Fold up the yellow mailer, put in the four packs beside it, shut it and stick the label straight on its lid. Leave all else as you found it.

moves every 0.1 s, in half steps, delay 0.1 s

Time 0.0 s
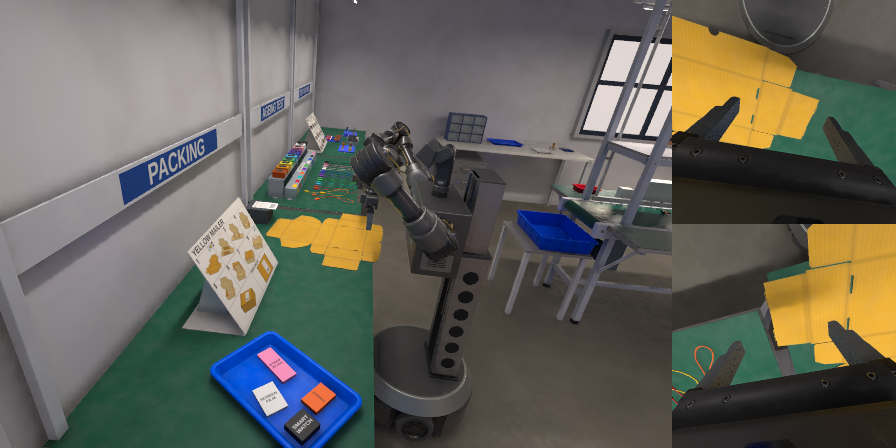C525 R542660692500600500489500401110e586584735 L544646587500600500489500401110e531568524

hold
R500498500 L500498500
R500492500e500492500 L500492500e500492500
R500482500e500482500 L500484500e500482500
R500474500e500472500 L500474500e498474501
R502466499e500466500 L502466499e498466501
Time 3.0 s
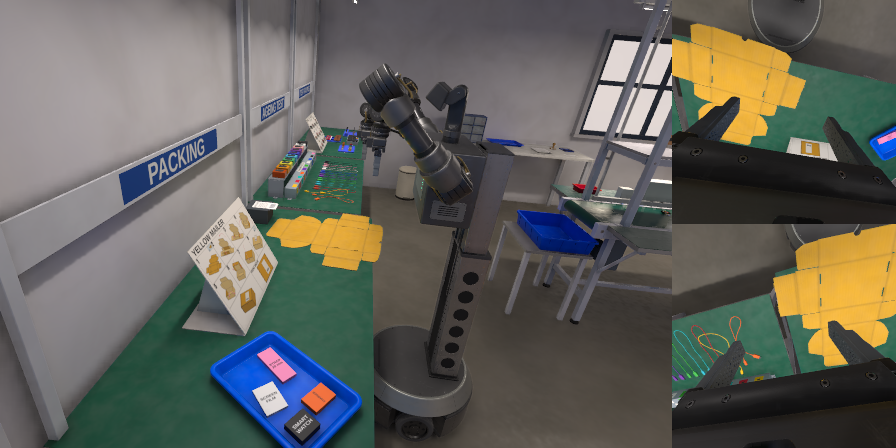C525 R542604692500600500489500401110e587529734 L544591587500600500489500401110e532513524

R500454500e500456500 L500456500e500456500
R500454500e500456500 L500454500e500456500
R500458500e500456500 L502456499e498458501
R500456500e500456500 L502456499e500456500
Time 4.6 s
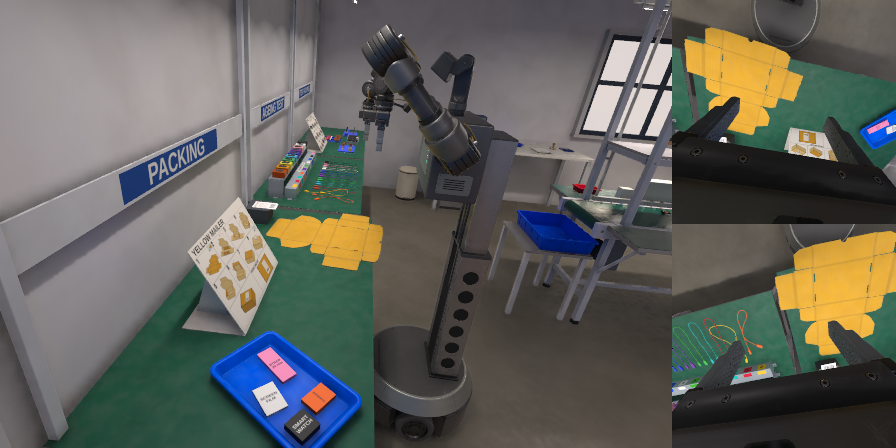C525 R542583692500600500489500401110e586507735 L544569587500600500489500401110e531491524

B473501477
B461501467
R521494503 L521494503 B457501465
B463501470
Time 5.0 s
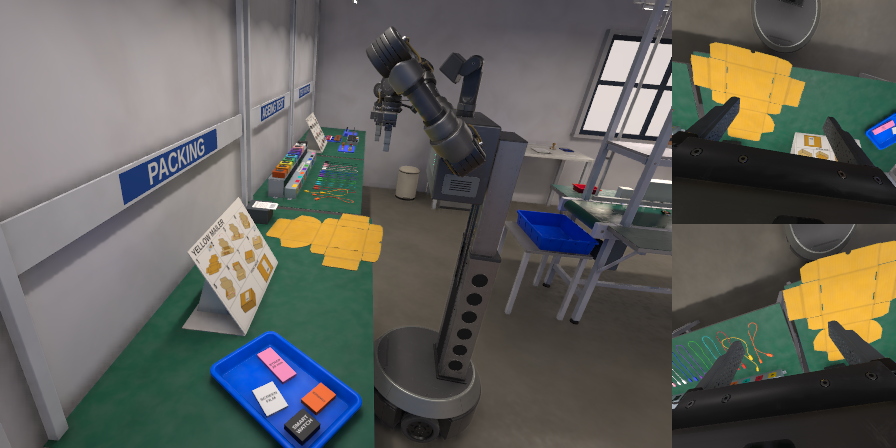C525 R565583697500600500480500402110e613507735 L558569591500600500481500402110e541491530

B478500481
R482502496 L482504496
hold
hold
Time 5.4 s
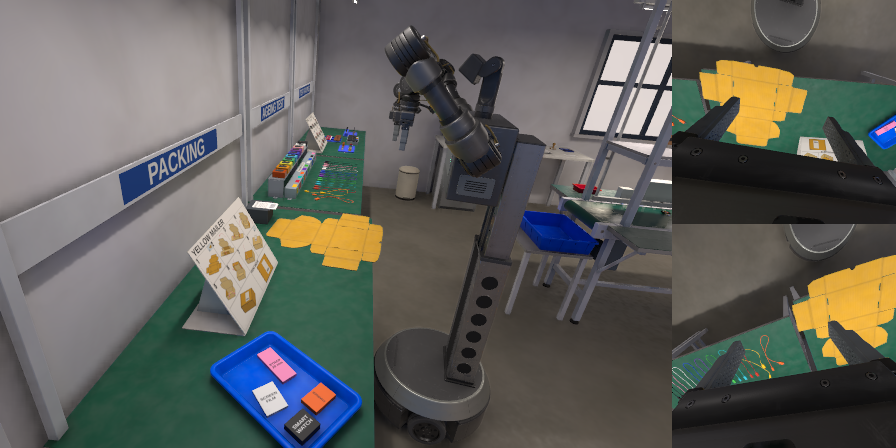C525 R576582698499600500477500403110e625507735 L565569593499600500477500403110e544491533

hold
hold
hold
hold
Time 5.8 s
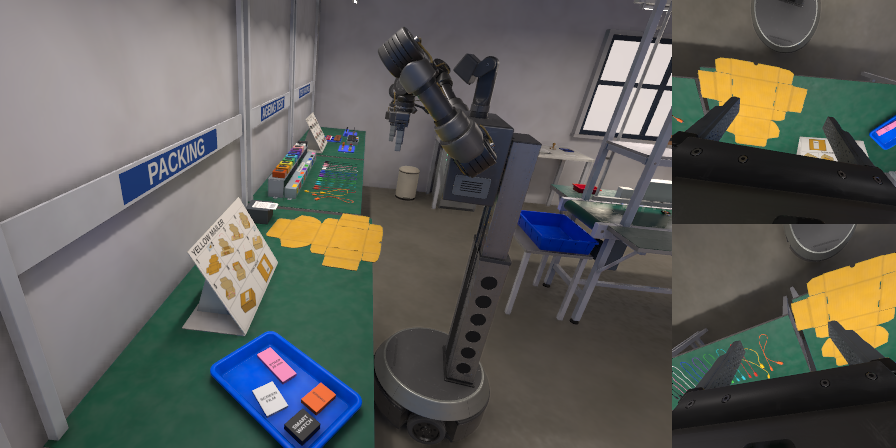C525 R574583698500600500477500403110e623507734 L564569593500600500477500403110e544491532

hold
hold
hold
hold
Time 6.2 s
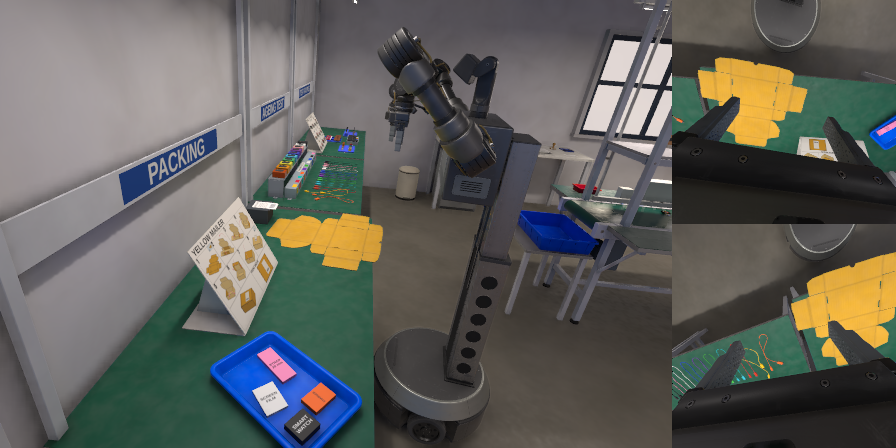C525 R573583697500600500477500403110e623507734 L562570593500600500477500403110e544491532

R505522495500482500460 L503524495500482500460
R495550489500460500460 L492556492500462500460
R487576483500438500460 L480586487500440500460
R480588480500424500460 L474598486500426500460
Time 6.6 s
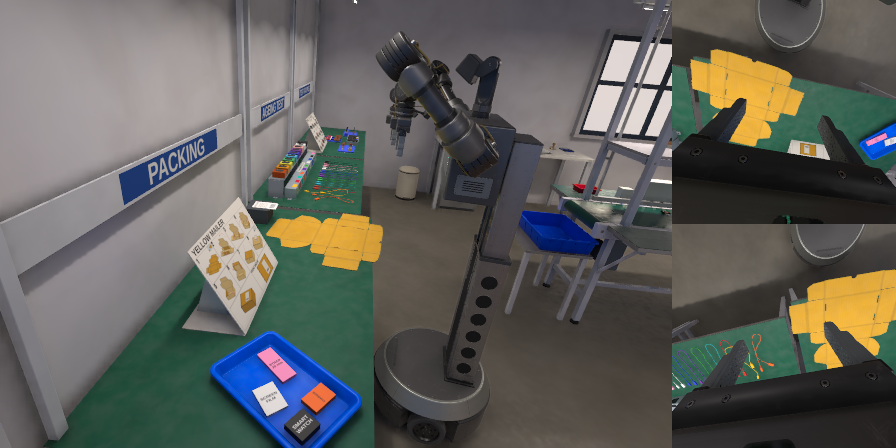C525 R574589696500600500495500400093e621509735 L563576591500600500494500400087e541494533

R487590481500416500460e447534502 L477604483500416500460
R491586482500414500460e446534500 L483598484500412500460
R495580481501414502460e446536498 L487594483501412502460
R493580481501412502460e446542498 L485592483501410502463
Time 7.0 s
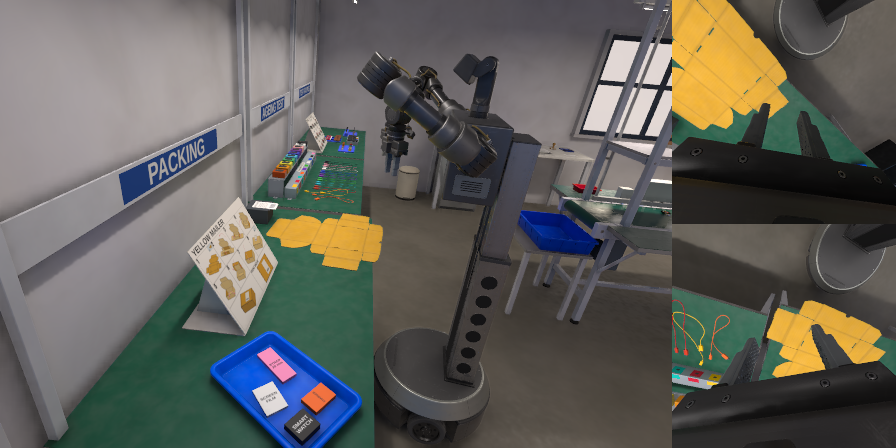C525 R571607692500600500550500413070e610515736 L558597588500600500550499413030e531507536

R489580482500412500460e445542496 L484592486502410501500
R487580483500410500500e448552497 L482590486502410499500
R489576482500410500460e451568503 L482588486500408500500e471568510
R491576482498410501460 L484588486500408500500e475570509
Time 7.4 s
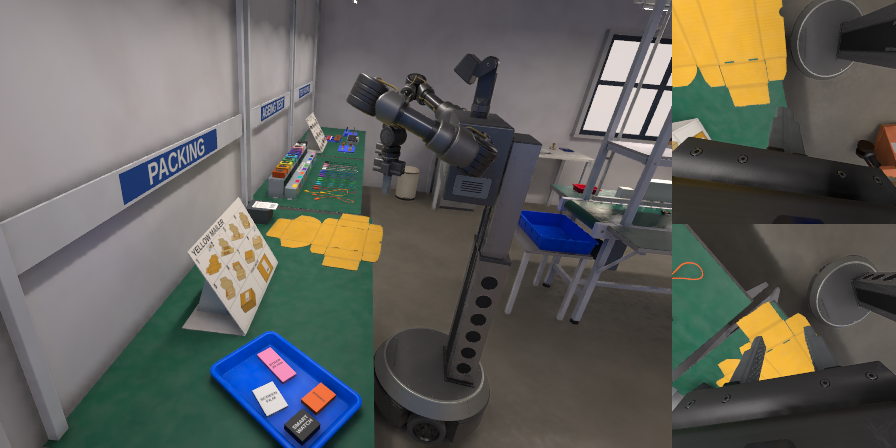C525 R569623689500600500591500458044e599524735 L555615586500600500591500458000e524521539

R493576483500410500463 L486590485501408502500e477572508
R492576484500410500500 L486590485501410502500
R489576482501410502500 L484590486500408500500
R489578482501410502500e467572492 L481590484500410500500
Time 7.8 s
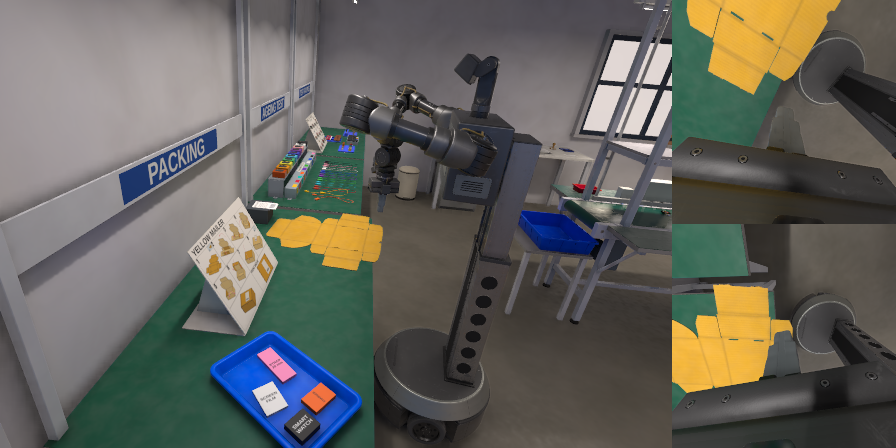C525 R567640685500600500596500526000e587541733 L551636582500600500596500528000e518540540

R491582482500410500500e468580490 L481592484500410500500
R491584482500410500500 L484594486501410502500
R491584482498412501500 L484598486501412502500
R489586482498414501500 L484600486502414501500
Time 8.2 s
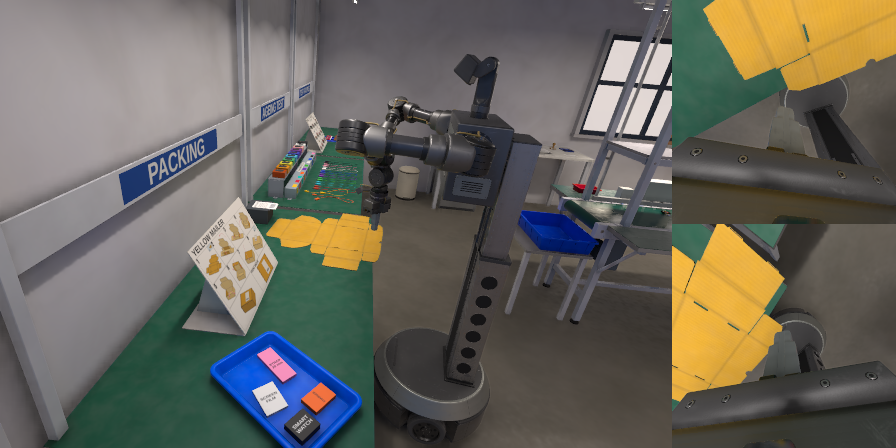C525 R565655682500600500569500572000e582552731 L548652580500600500568500574000e516553537

R492588484501420502500 L484600486502422499500
R492586486501430502500 L486596487500432500500e507580480
R496576493501452502500 L492584492500456500500e510566491
R499564498500474500500e505558497 L497570497501478502500
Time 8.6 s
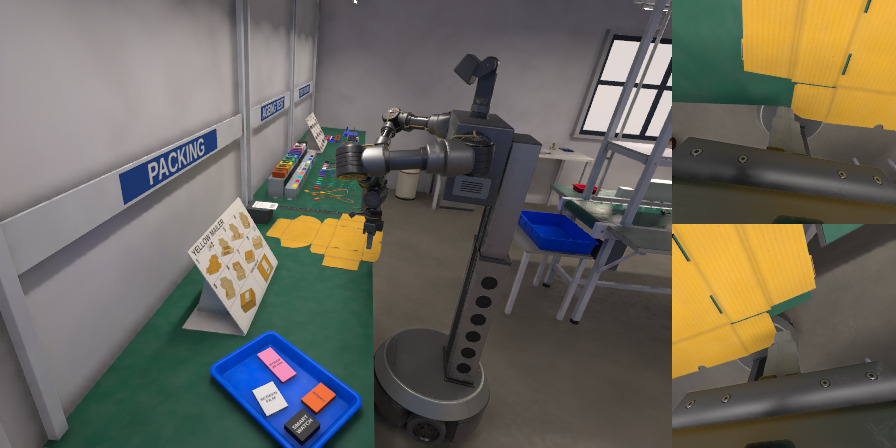C525 R563672679500600500524500597000e578566727 L545672577500600500523500597000e517571533

R502538501e511544501 L500540500
L502516501
hold
R501500498
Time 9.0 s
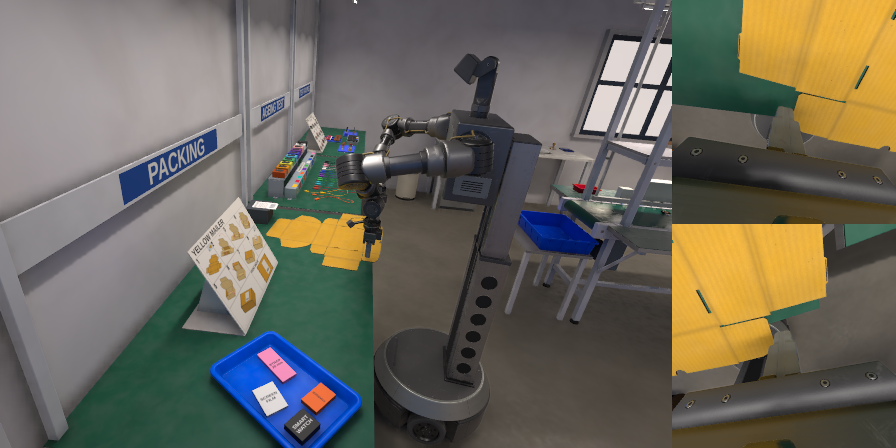C525 R563679679500600500517500598000e578574726 L545679577500600500517500598000e518578532

R499500498
R499514496 L501514502
R500540492 L502540508
R499552490 L503550510
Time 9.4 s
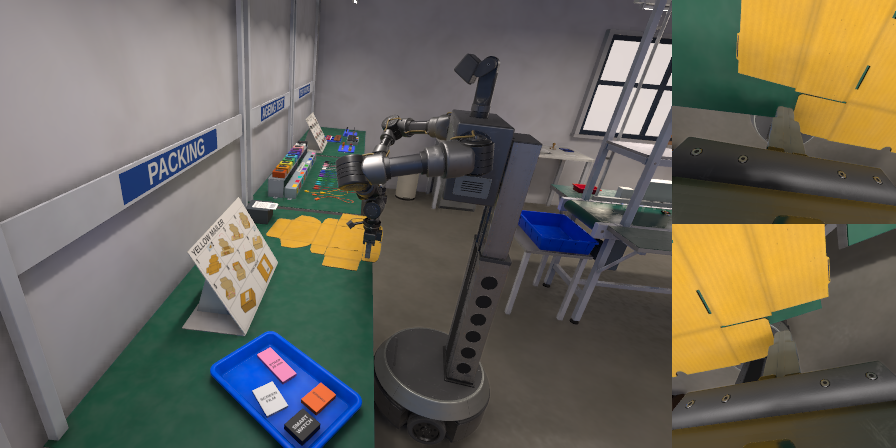C525 R563681678500600500518500598000e578575726 L545681577500600500518500598000e518579532

R500538494 L502536508
R498518494 L502518506
R499506490 L503506510
R499496488 L503498512
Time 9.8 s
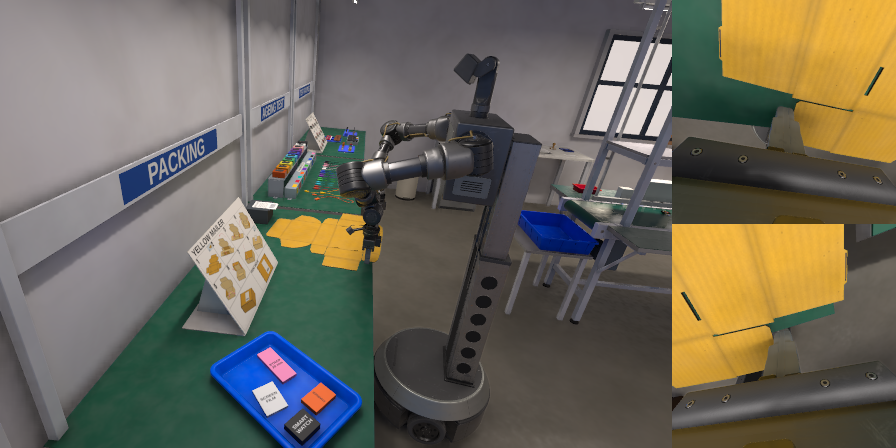C525 R563688677500600500518500598000e577581724 L545687579500600500518500598000e520585534

R497486490 L503490512
R497474490 L501476512
R496464486 L502464514
R497456480 L505454519
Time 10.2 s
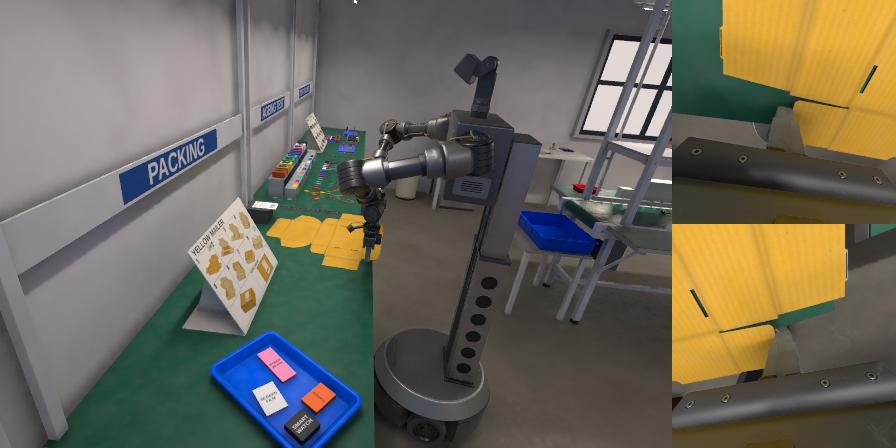C525 R563685676500600501518499598000e576580723 L546685580499600499518501598000e520584536

R495450472 L507448527
R497464480 L505464519
R500494506e507490511 L498494494
R503530526e522512519 L495530474
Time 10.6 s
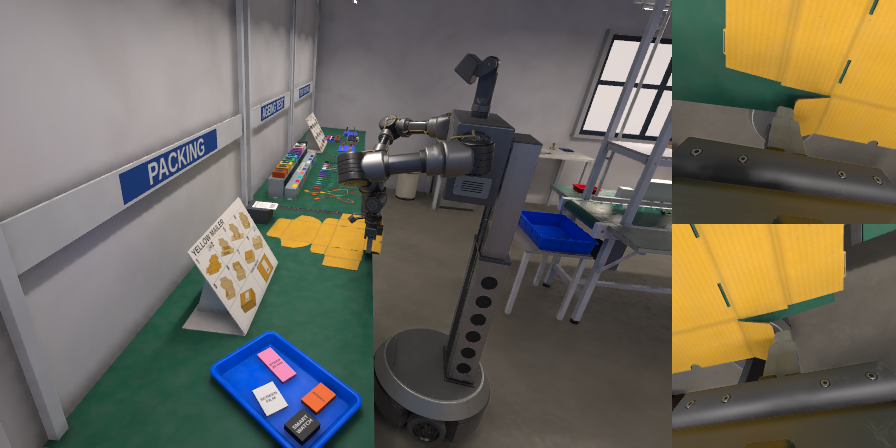C525 R562677673500600501517499598000e574574722 L546677583499600500518501598000e518578538

R505554528e522530515 L495554472
R504552515e516534506 L497552482
R502530508e506518500 L500530492
hold
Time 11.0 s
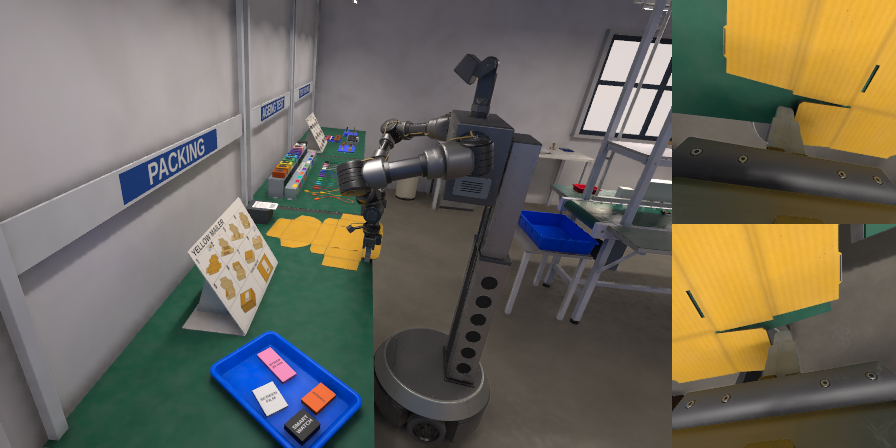C525 R563686677500600500518500598000e577579724 L545686578500600500518500598000e520584533

hold
hold
hold
R499496490 L500496508
R499492482 L500492515
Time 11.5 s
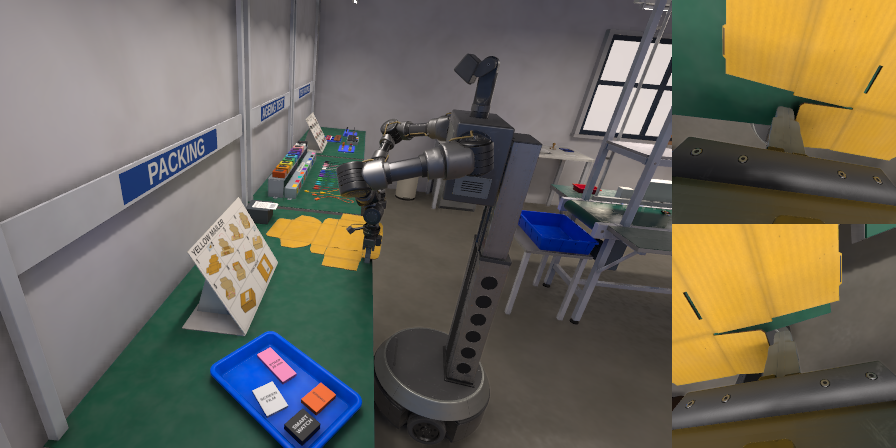C525 R563686677500600500518500598000e577579724 L545686578500600500518500598000e520585533

R499484480 L503482518
R498474484 L502474514
R497470480 L505470517
R496470478498500501500 L504470522e496474524
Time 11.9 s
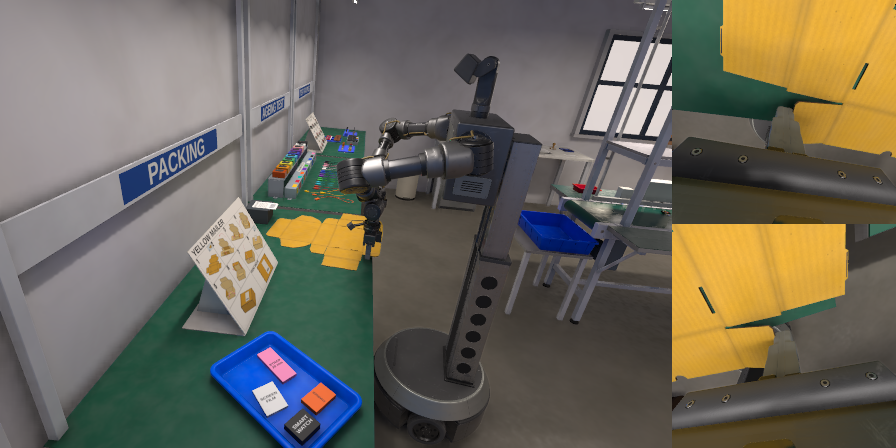C525 R563683675500600501518499598000e575578723 L546683581499600500518500598000e519583536

R495472474 L505472526
R494476470 L506476530
R494478469 L506480531
R493482465 L507482535
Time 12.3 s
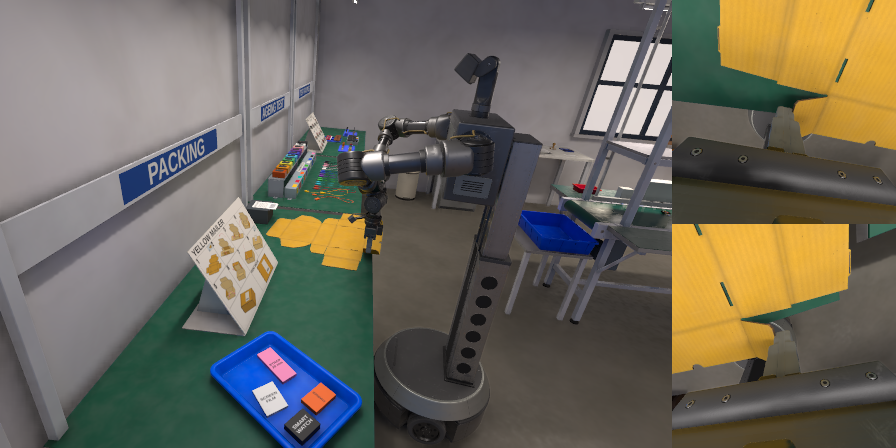C525 R562677671500600501518499598000e573575721 L546677585499600499518501598000e519578540

R492488453492500502500 L508488547508500498500
R490492445486500502500 L508490556514500496500
R489494443482500503500 L509492558518500497500
R491498442482500503500 L510498555518500497500
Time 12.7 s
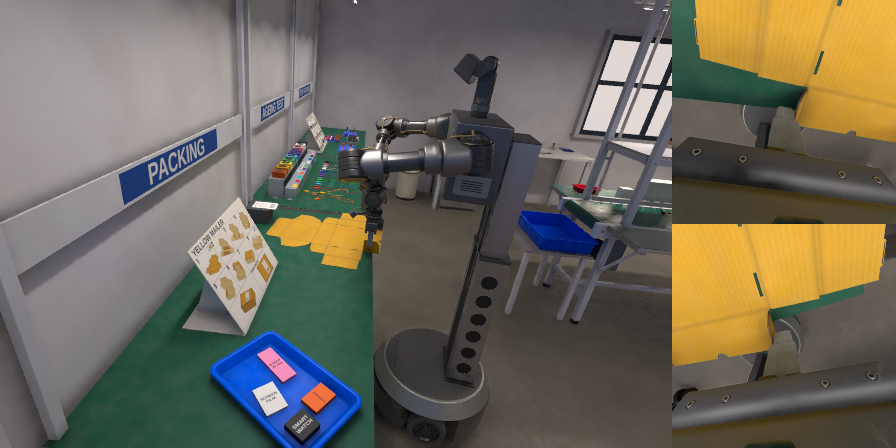C525 R560674661499600495518505598000e570574718 L548674594501600505518495598000e519577544

R492506446483500505500 L509508551518500497500
R492516453483500505500 L508518547518500497500
R491526457484500502500e503526495 L507526542514500498500
R492532463488500501500e499528488 L508532537510500497500
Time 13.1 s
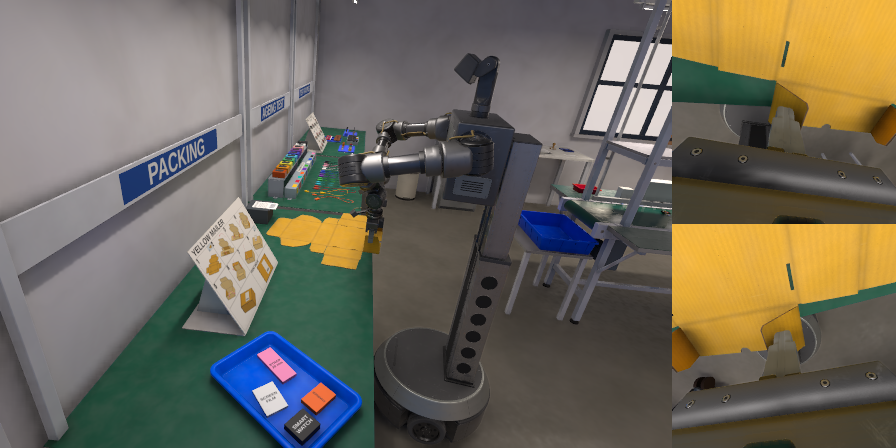C525 R558677650497598482518518597000e570580716 L550677605503598518518482597000e520583544

R494536470 L506536530506500498500
R496536478 L504538522
R498534486 L502534514
R500530492 L502530508
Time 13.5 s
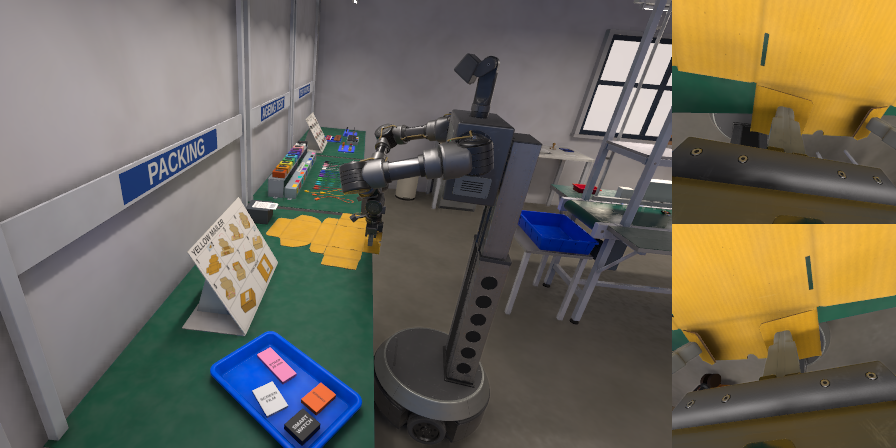C525 R557683646496598480518521596000e569584714 L551683610504598520518479596000e522587546

R501520496 L501520504
R499510498 L500508500
R498488507 L496486493e492484494
R492462519 L486460485e484462486
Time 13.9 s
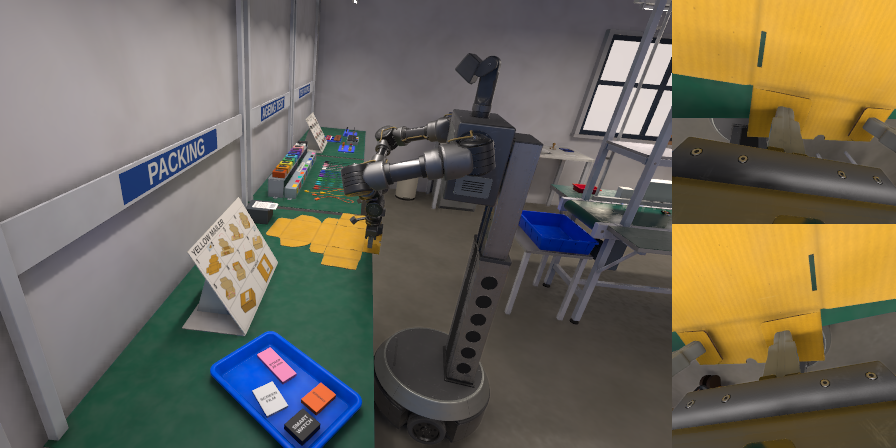C525 R557685645496598480517521596000e569586712 L551685610503598520518479596000e523590547

R465440538506500498500 L455440477496500501500e478440479
R439438551510500499500 L424438470490500503500e478430479
R416458565514500498500 L400458464486500502500
R406482574515500496500 L387482462484500502500
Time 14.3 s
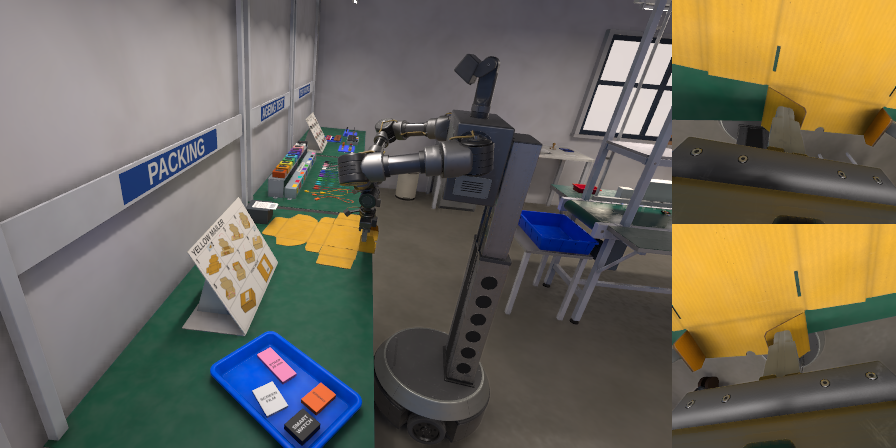C525 R549675653496599484517517597000e568577715 L541675605502599516518483597000e519580544

R403502581517500495500 L384504458484500502500
R406512585516500498500 L384512454484500502500
R415518584516500498500e478492471 L388516451484500502500
R415518584514500498500e474496463 L390516450486500504500
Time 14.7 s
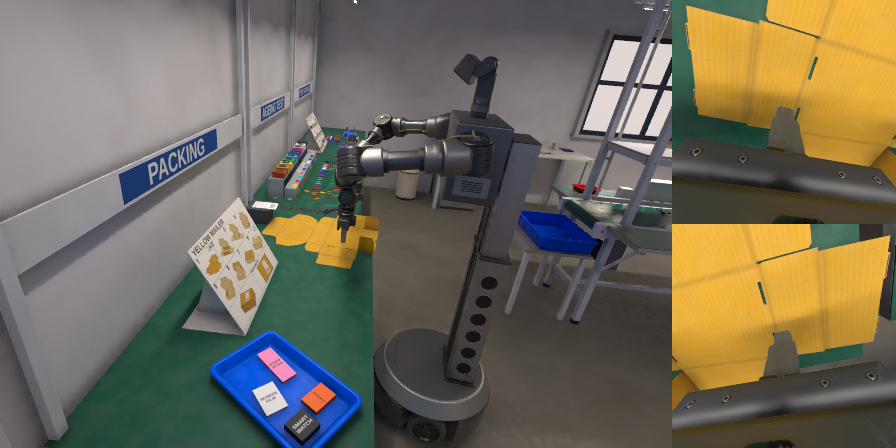C525 R531675670499600494518506598000e565572712 L518675597501600506518494598000e518574541

R419520577510500499500 L399520454490500503500
R429524568 L410526457
R453534548 L439536473
R476540527 L467540486
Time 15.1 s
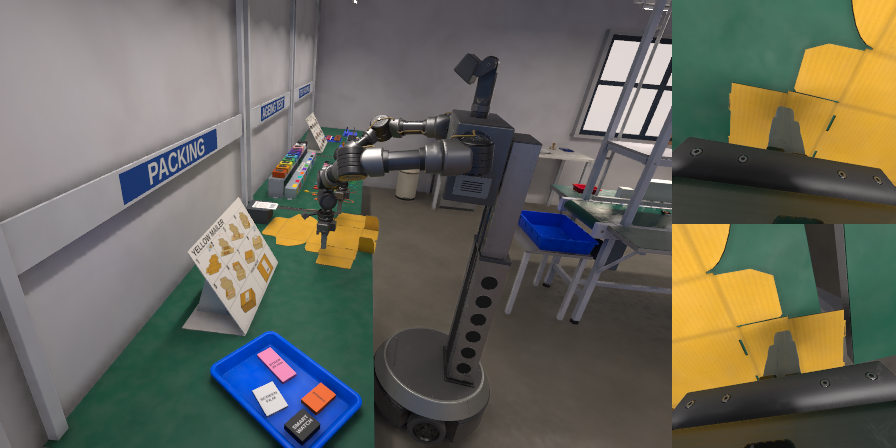C525 R516680684500600500518500598000e561573706 L498680588501600500518500598000e518574542

R494530508 L491528496501500502500
hold
R500500500
hold
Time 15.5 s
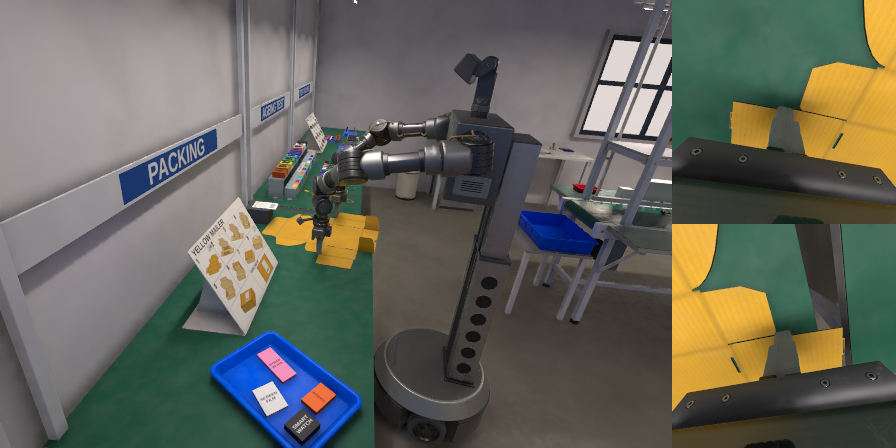C525 R514685686500600500518500598000e560577703 L496684587500600500518500598000e519578544

hold
R482506509500502500500 L478506512500502500500
R465514515 L458512521
R470518512500502500500 L464516520
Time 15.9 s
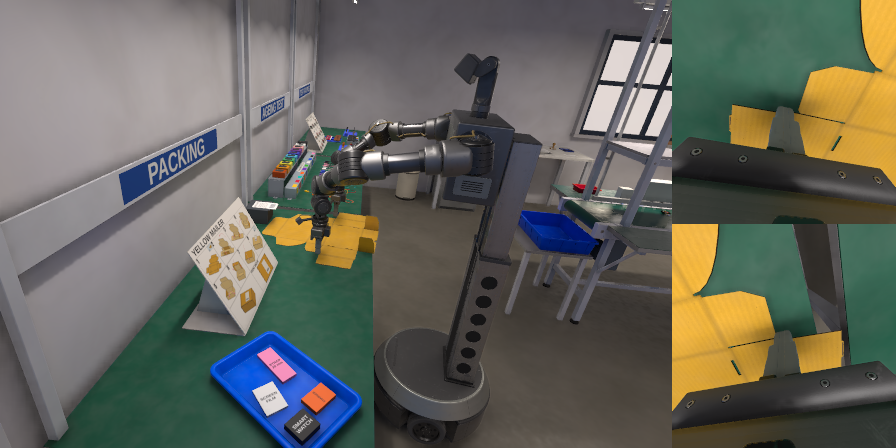C525 R512685687500600500519500598000e560578702 L493685588500600500519500598000e519579545

R487516505 L482516511
R498508494 L498510507
R499500488 L505502511
R498494486 L505494511
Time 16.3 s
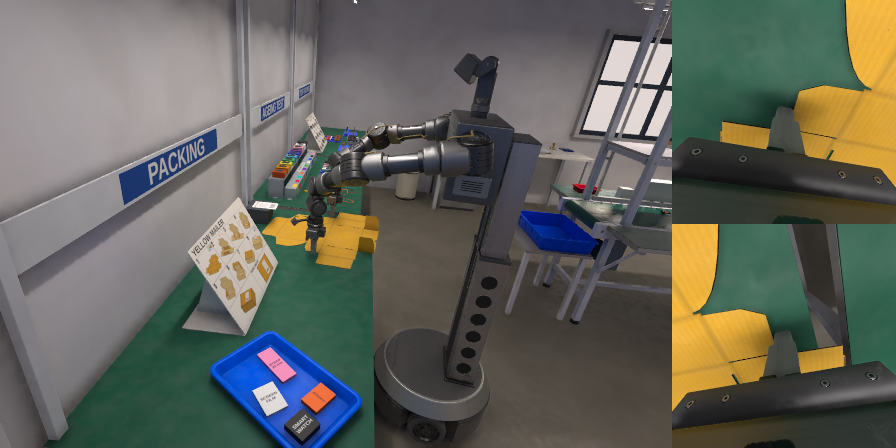C525 R509687687500600500519500598000e558581697 L490687591500600500519500598000e522582552

R497484490 L503484510
R496470486 L501470512
R497460482 L505460517
R498452476 L506450523
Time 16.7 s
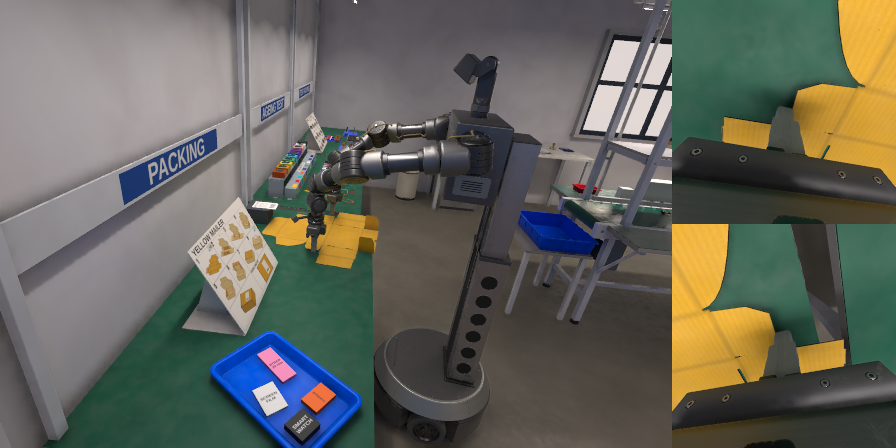C525 R508684687500600501519499598000e557579698 L490684592500600499519501598000e521580552

R495452472 L507452527
R498478492 L502476508
R503512518 L497512482
R506546530 L492544471
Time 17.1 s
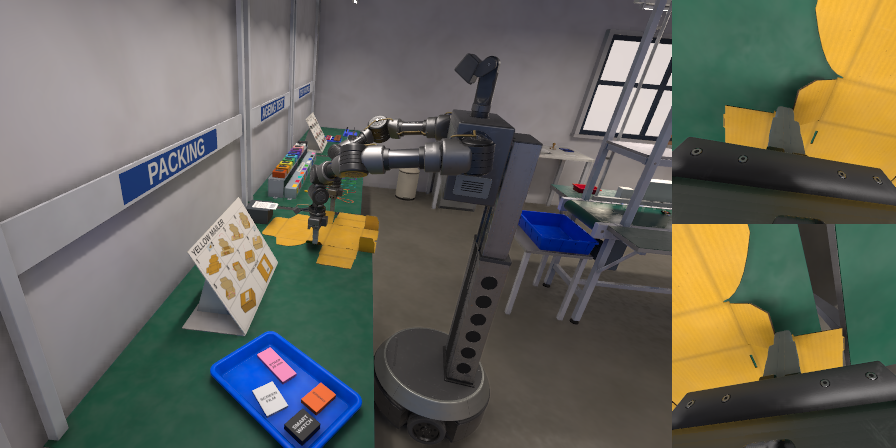C525 R508677685500600501519499598000e557573699 L491677594500600500519500598000e520575552

R504558522 L494558477
R503544510 L499544488
hold
L500500500
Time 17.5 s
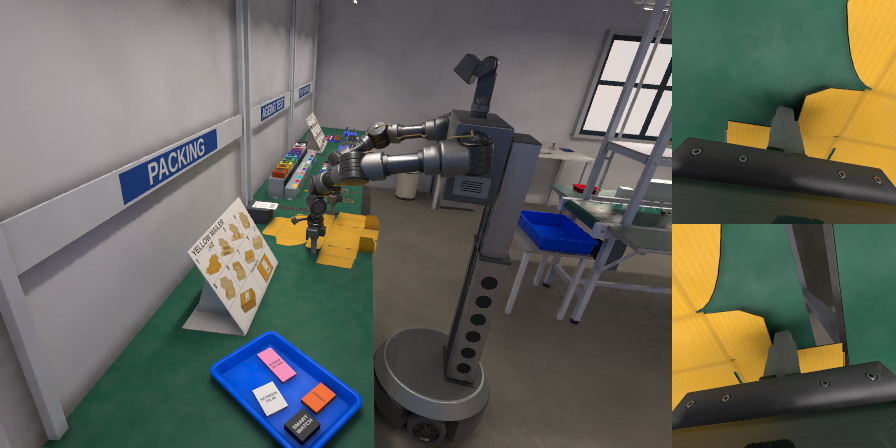C525 R509686689500600500519500598000e558580698 L490686590500600500519500598000e521581550

hold
hold
R498496494 L503498510
R497492488 L507492519
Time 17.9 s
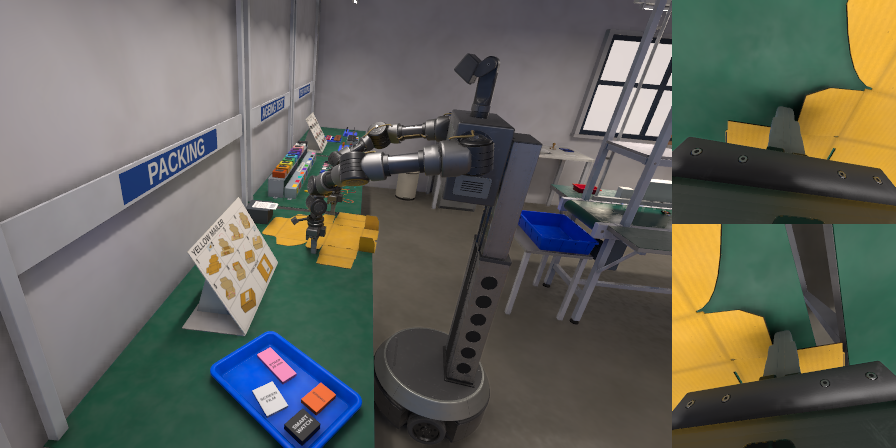C525 R509686689500600500519500598000e558580698 L490686590500600500519500598000e521581550

R496482486 L508482521
R499474488 L505472517
R497470482 L505468519
R496470478 L506470521e496474509
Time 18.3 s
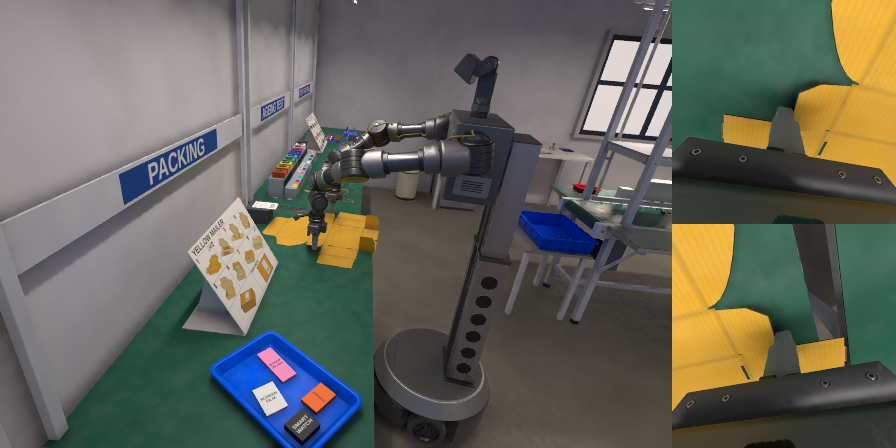C525 R509682687500600501519499598000e558578698 L491682593500600500519500598000e521579552

R495472474 L507474525
R494476470 L505476528
R494480469498498501500 L506480531
R492482463 L507482535
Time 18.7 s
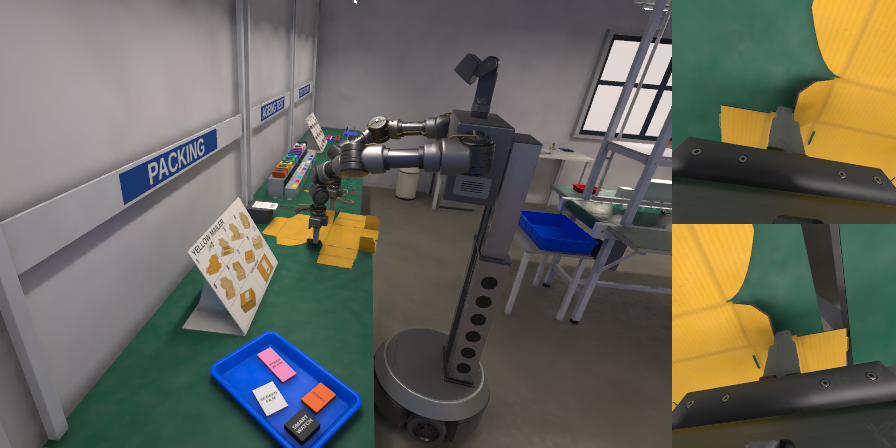C525 R508677683500600501519499598000e557574699 L492677597499600499518501598000e520575554

R492488453492500502500 L510486547508500498500
R489492443486500502500 L511492557514500496500
R489496443482500503500 L509496558518500497500
R491498442482500503500 L511498557518500497500
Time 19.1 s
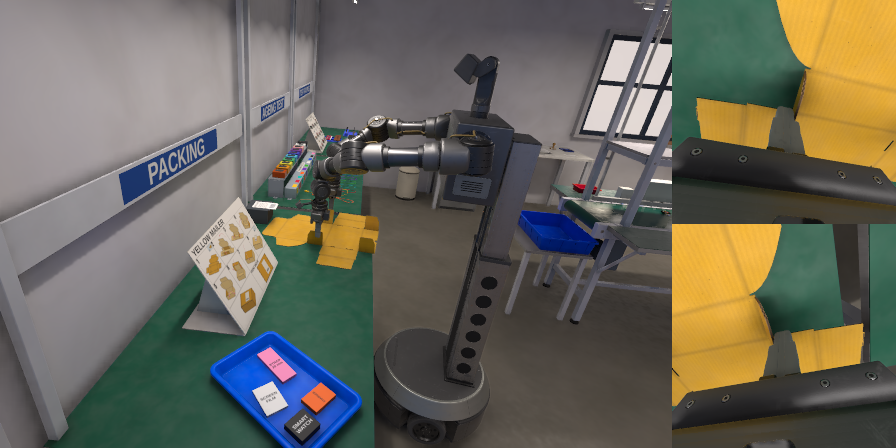C525 R506674674499600495518505598000e556572697 L493674606501600505518495598000e521573557

R493508448482500503500 L511508549518500497500
R491516451483500505500 L509516549518500497500
R493528456486500504500 L507526544515500496500
R492534463488500503500 L506532538510500497500
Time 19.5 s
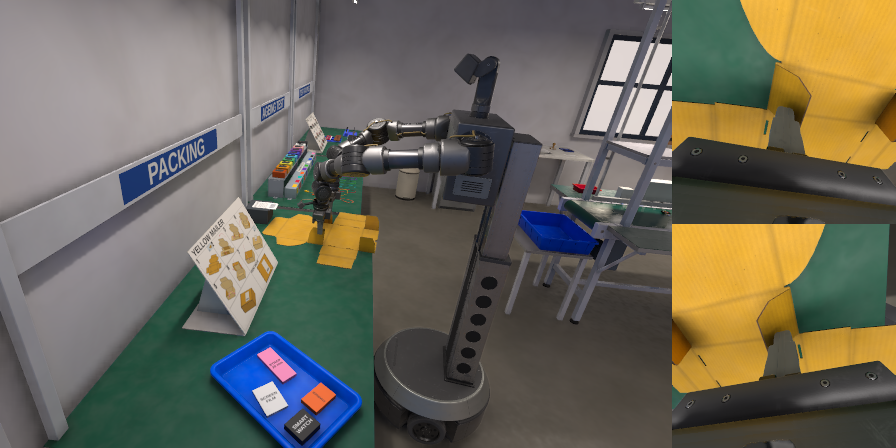C525 R504676663496599483518517597000e556575696 L495676616503599517518483597000e522577558

R494536470 L506536530
R497536480 L506538521502500499500
R498534486500500500500 L504534514
R498530492 L502528508
